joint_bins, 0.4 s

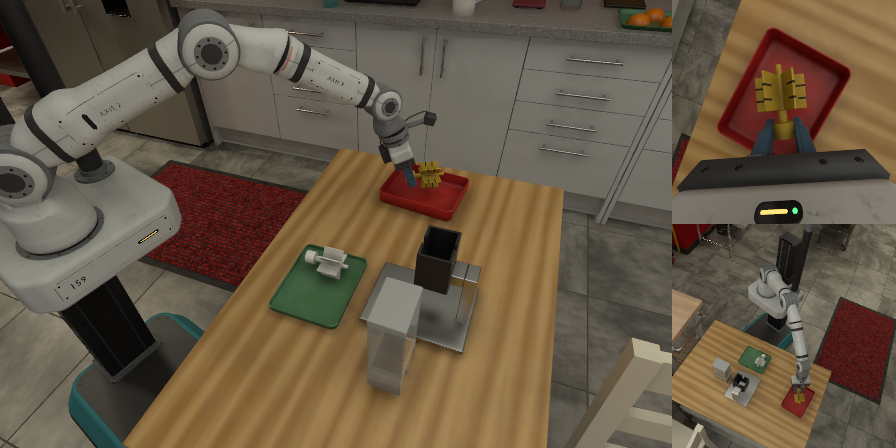R joints -57 63 61 -8 37 20, 498 640 61, 25 23 -94, 67 -74 0, 26. Torso joints 529. Camera 918 -139 707, -49 56 -67, 78 62 -5

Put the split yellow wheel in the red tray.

128 137 126 127 121 130 32 128
